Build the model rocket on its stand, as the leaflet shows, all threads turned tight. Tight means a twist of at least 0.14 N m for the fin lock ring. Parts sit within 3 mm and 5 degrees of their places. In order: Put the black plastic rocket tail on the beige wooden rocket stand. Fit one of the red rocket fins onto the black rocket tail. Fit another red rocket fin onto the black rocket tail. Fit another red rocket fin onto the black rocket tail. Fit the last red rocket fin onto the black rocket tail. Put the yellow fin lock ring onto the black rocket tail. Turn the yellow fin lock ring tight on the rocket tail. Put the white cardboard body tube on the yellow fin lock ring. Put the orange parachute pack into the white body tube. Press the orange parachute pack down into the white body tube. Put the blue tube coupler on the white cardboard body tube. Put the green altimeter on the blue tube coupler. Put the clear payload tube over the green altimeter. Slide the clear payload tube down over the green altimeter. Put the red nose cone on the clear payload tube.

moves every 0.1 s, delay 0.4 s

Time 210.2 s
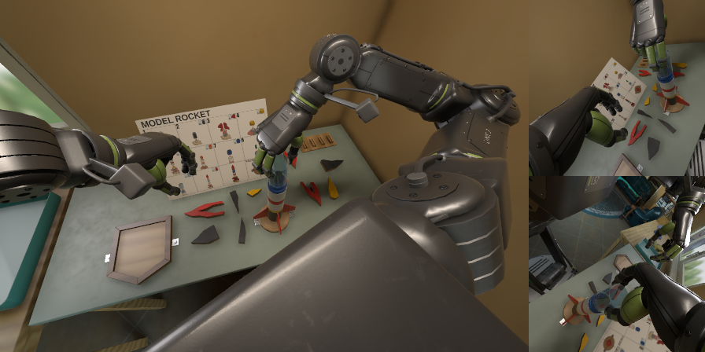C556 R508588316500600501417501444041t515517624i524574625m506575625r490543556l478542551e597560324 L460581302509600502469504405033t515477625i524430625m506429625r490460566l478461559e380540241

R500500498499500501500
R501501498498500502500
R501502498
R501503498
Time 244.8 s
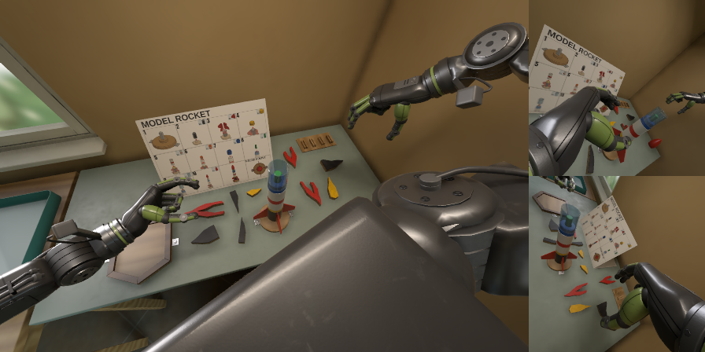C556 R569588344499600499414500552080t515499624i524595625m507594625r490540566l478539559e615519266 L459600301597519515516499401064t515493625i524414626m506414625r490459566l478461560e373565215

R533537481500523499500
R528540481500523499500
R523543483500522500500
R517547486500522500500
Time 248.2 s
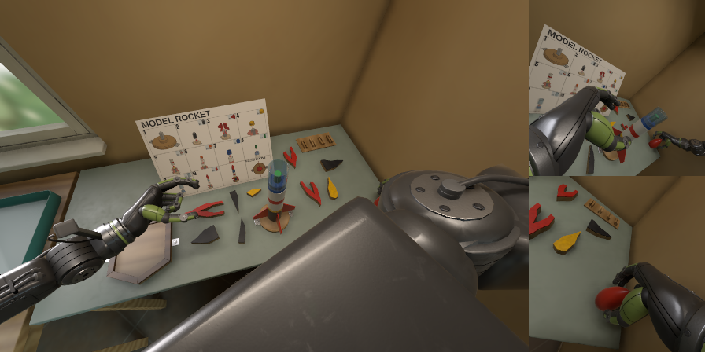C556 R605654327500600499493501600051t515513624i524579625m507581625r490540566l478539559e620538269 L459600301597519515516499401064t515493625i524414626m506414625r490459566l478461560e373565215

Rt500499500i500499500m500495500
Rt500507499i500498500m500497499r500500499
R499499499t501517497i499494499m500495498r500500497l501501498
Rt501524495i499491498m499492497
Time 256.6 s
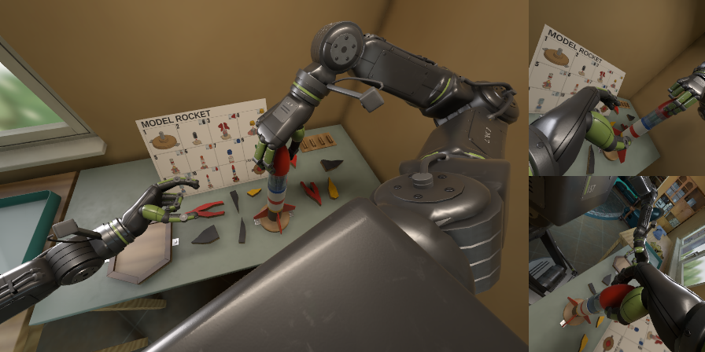C556 R508584316501600499417500444039t516518625i524572626m507573626r490543556l478542551e596559325 L459600301597519515516499401064t515493625i524414626m506414625r490459566l478461560e373565215

Rt500498500i500502500m500502500
Rt500496500i500504500m500504500
Rt500492500i500512500m500511500r500499502l500499501
Rt499487500i500515500m500513500r500500504l501497503
Rt499492500i500510500r500500504l500499504
Rt500497500m500504500r500499503l500499503
Rt500501500r500497504
Rr500498504l500501503
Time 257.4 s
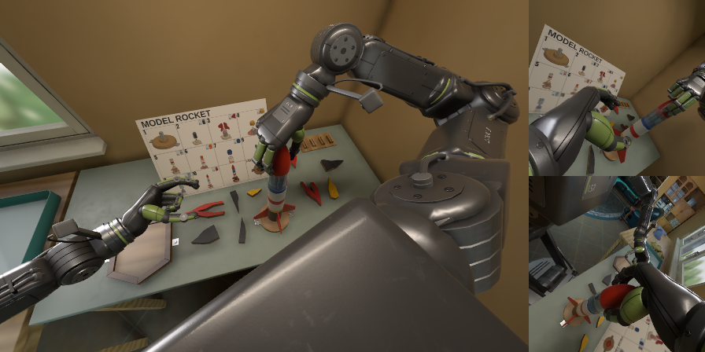C556 R508585316501600499417500444050t516513625i524578626m507579626r490543557l478541551e596559324 L459600301597519515516499401064t515493625i524414626m506414625r490459566l478461560e373565215

Ri499500500r500499503l501501503
Rr500500502
R500494499r500500502
R500486499l500499501
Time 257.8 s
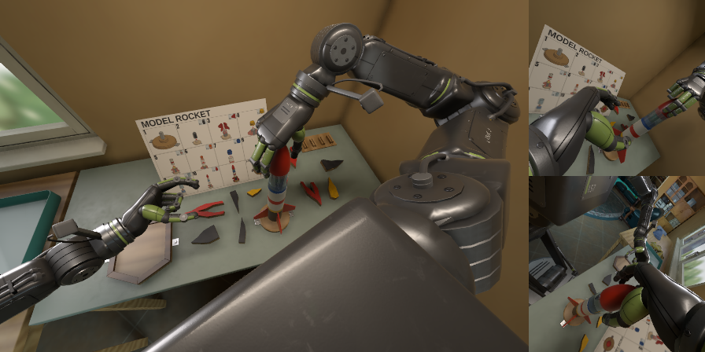C556 R508585316501600499417500444067t515505625i524587626m507588626r490541562l478539555e596559324 L459600301597519515516499401064t515493625i524414626m506414625r490459566l478461560e373565215

R500479499
R500475499
R500472499l501500501
R500469498
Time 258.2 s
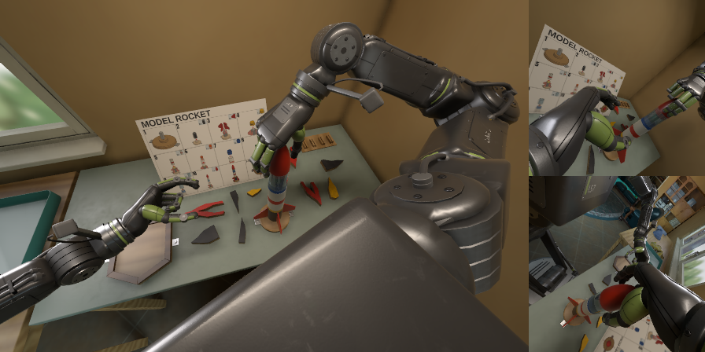C556 R508584316501600499417500444067t515506625i523587626m507588626r490540565l479540558e596559325 L459600301597519515516499401064t515493625i524414626m506414625r490459566l478461560e373565215

R500468499
R501469501500501500500
R504474510500505500500
R510481523500510500500
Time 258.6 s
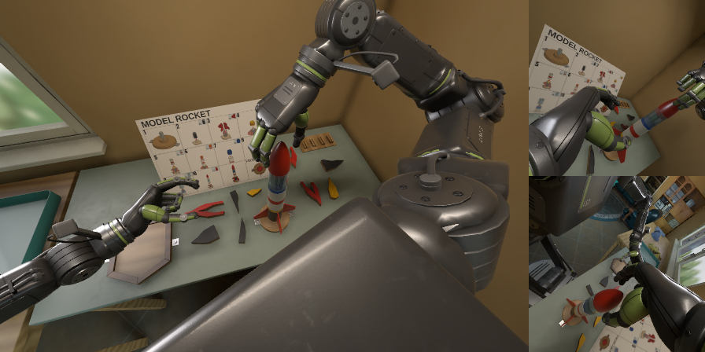C556 R508574316501600499417500444067t515506625i523587626m507588626r490540566l479539559e592559328 L459600301597519515516499401064t515493625i524414626m506414625r490459566l478461560e373565215

R515488535500513500500
R517493543500514500500
R518497546501515500500
R517500546501515499500
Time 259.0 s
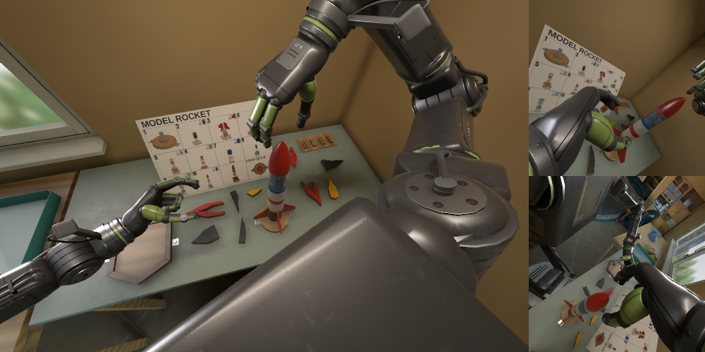C556 R509561319500600499415500447067t515506625i523587626m507588626r490540566l479539560e587557332 L459600301597519515516499401064t515493625i524414626m506414625r490459566l478461560e374565215

R516502542501514499500
R513502535501512500500
R509501523501509500500
R504500509
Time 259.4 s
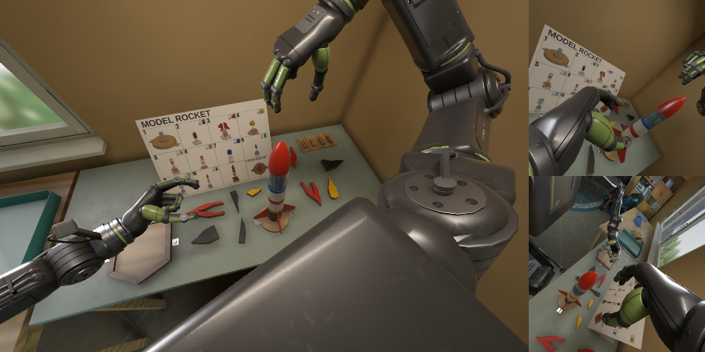C556 R515558336500600499406499466067t515506625i523587626m507588626r490540566l479539560e592555329 L459600301597519515516499401064t515493625i524414626m506414625r490459566l478461560e373565215

hold
hold
hold
hold
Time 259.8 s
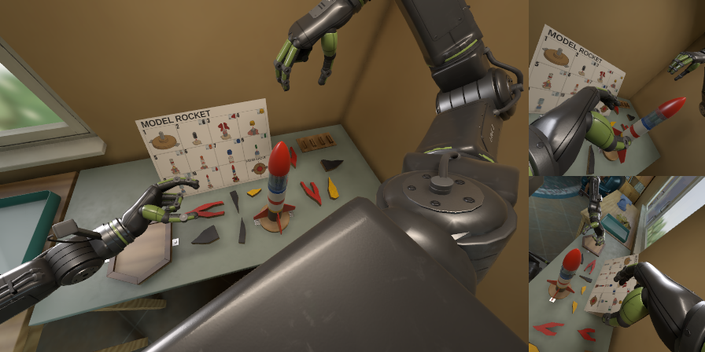C556 R521559352500600499401500483067t515506625i523587626m507588626r490540566l479539560e594554327 L459600301597519515516499401064t515493625i524414626m506414625r490459566l478461560e373565215

hold
R499498498
hold
hold
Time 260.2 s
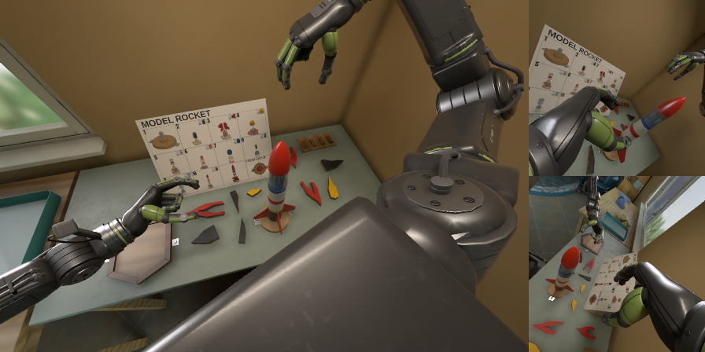C556 R521559353500600499401500484067t515506625i523587626m507588626r490540566l479539560e594554327 L459600301597519515516499401064t515493625i524414626m506414625r490459566l478461560e373565215

hold
R500499498
hold
hold
hold
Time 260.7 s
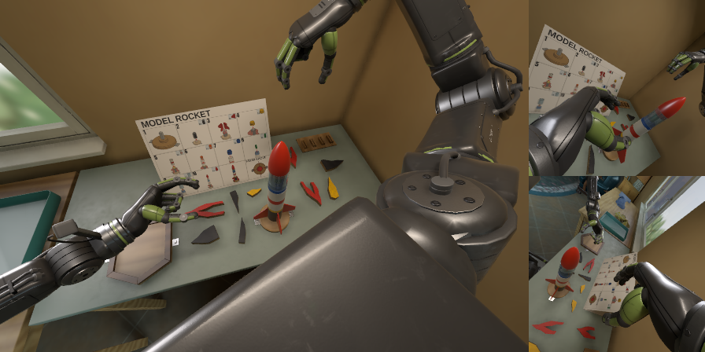C556 R521559353500600499401500484067t515506625i523587626m507588626r490540566l479539560e594555327 L459600301597519515516499401064t515493625i524414626m506414625r490459566l478461560e373565215

hold
hold
hold
hold
